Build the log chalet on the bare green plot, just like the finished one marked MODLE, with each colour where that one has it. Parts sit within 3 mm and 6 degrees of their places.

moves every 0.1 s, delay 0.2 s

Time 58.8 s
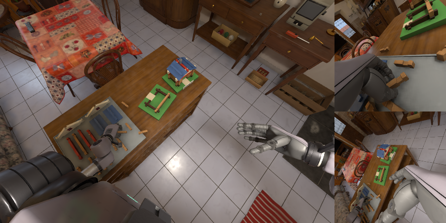C569 R566602264406533497519559579096t515488623i526605624m505606625r484606622l460602603e608527178 L417703291499600507504507400021t515471624i522435625m505436625r489460566l473462559e381622199 E530569

Lt500497500i500505500m500505500
Lt499501500i500505500m500503500
L500499500t500496499i500502499m500502499
L500497500t501484495i500506497m500507496r500500498l500500499
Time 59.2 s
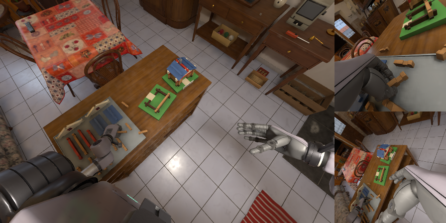C569 R566602264406533497519559579096t515488623i526605624m505606625r484606622l460602603e608527178 L417703291499600507503507400012t515468624i522441625m505442626r489460566l473462559e381622199 E530569

L501490501t503474490i499510496m500511494r500500497l500500497
L504481505500499500500t503472488i499513495m500512493r500500497
L514476518500496500500t503473489m500513494r500500497l500500498
L525475532500493500500i499514495r500500497l500500498
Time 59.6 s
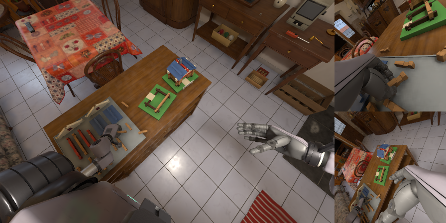C569 R566602264406533497519559579096t515488623i526605624m505606625r484606622l460602603e608527178 L417700291499600507503507400008t515466624i521442625m505443625r489460564l473462557e379621199 E530569

L534482543500487500500r500500497l500500498
L539489549500482500500t503474489m500513493r500500497l500500498
L542494550500480500500
L541495550500479500500r500499498l500499498
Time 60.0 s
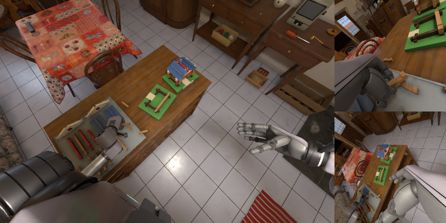C569 R565602264406533497519559579096t515488623i526605624m505606625r484606622l460602603e608527178 L429691306499600507519507402008t515466624i521442625m505443625r489460560l473462554e401640208 E530569

L541495550500479500500
L541495550500480501500
L542495552500479501500r500499499l500499499
L542495552501479500500
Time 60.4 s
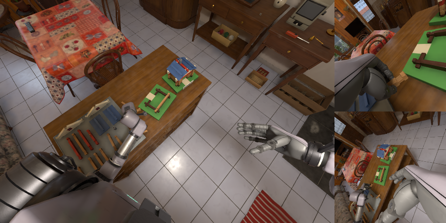C569 R565602264406533497519559579096t515488623i526605624m505606625r484606622l460602603e608527178 L447689328497600505548506413008t515466624i521442625m505443625r488459557l473461552e434652231 E530569

L540496550501480500500
L539497550500481500500r500499499l500499499
L537499547500485500500
L531504539500490500500
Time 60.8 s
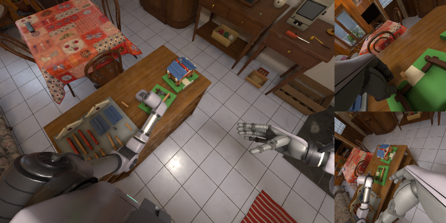C569 R565602264406533497519559579096t515488623i526605624m505606625r484606622l460602603e608527178 L463688347495600505570507429008t515466624i521442625m505443625r488458557l472460552e452649252 E530569

L520511525
L510514513
L503511503
hold
